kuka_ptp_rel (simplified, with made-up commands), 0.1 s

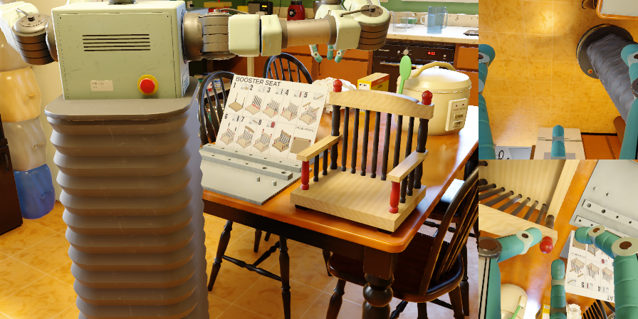R joints 76 89 -49 107 -148 155 86, 322 -527 434, 0 0 -100, 68 73 0, 44, tips 0 -30 147, 26 15 147, -26 15 147. L joints 114 43 -97 91 -114 122 -83, 511 253 464, 0 0 -100, 0 -100 0, 142, tips 0 82 147, 71 -41 147, -71 -41 147. Torso joints 471. Base. Camera -1219 -295 712, 93 2 -36, 2 -100 -2

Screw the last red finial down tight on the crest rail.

R: PTP_REL {A1 -0.17, A2 0.13, A3 0.00, A4 0.03, A5 0.40, A6 -0.47, A7 0.31}
R: GRIP(43.6)
